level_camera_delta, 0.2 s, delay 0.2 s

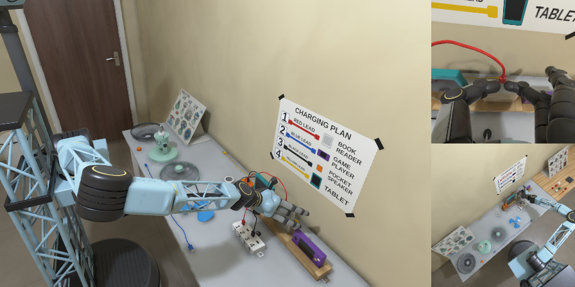R 308 772 795, 77 51 38, 46 -5 -88, 5, tips 0 -17 158, 30 94 176, 0 11 162, -30 95 176. Base. Camera 940, 1 52 86, 100 -2 0

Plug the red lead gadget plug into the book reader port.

R501503500500500500495t500517489i500500500m500471478r500499500
